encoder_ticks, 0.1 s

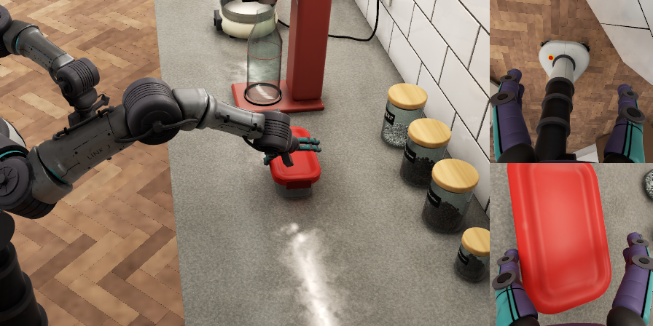R joints 127 29 -22 62 48 -40 -23, 471 -411 998, 63 11 -77, 58 -72 37, 83, tips 0 -54 93, 8 54 95, -8 53 95. L joints 105 5 80 100 104 79 2, 273 -38 962, 0 0 -100, 0 -100 0, 83, tips 0 50 96, 8 -49 97, -8 -49 97. Torso joints 329. Camera -383 -910 1813, 62 44 -65, 59 -81 1
3497,2375,1796,2750,2589,1589,1788,83,0,-54,93,8,54,95,-8,53,95,3242,2110,2958,3181,3226,2951,2066,83,0,50,96,8,-49,97,-8,-49,97,329

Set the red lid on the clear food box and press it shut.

3528,2367,1785,2780,2585,1592,1788,83,0,-54,94,8,54,94,-8,55,94,3243,2110,2958,3182,3226,2951,2067,83,0,50,96,8,-49,97,-8,-49,97,329
